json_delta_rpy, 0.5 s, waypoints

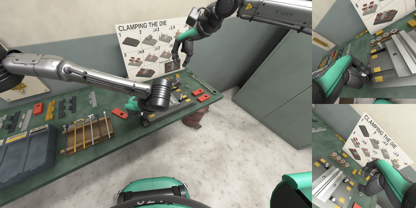R 558 -154 203, 0 0 -100, 87 49 0, 30, tips 15 24 124, 24 69 125, 6 69 125, -10 40 66, -21 39 60. L 402 23 56, -1 0 -100, -75 -66 0, 2, tips 15 -36 124, 24 -52 125, 6 -54 125, -10 -42 56, -22 -42 51. Base. Camera 144 -8 425, 64 -7 -76, -9 -100 1

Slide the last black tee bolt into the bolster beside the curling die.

{"right": {"position": {"x": -0.2, "y": 0.0, "z": 0.1}, "thumb": {"thumb_x": 0.2, "thumb_y": 0.1, "thumb_z": 0.0}, "index": {"index_x": 0.0, "index_y": 0.1, "index_z": 0.0}, "middle": {"middle_x": 0.0, "middle_y": -0.1, "middle_z": 0.0}, "ring": {"ring_x": -0.1, "ring_y": 0.2, "ring_z": -0.8}, "little": {"little_x": 0.2, "little_y": 0.0, "little_z": 0.1}}, "left": {"position": {"x": 9.6, "y": -21.8, "z": -2.6}, "rotation": {"roll": 0.0, "pitch": -0.1, "yaw": 0.0}, "grip": 0.00, "thumb": {"thumb_x": 0.8, "thumb_y": -8.5, "thumb_z": -2.9}, "index": {"index_x": -1.5, "index_y": 4.3, "index_z": -1.8}, "middle": {"middle_x": -0.1, "middle_y": 4.6, "middle_z": -2.1}, "ring": {"ring_x": -0.2, "ring_y": 0.5, "ring_z": 0.4}, "little": {"little_x": 0.3, "little_y": 0.0, "little_z": -0.1}}}
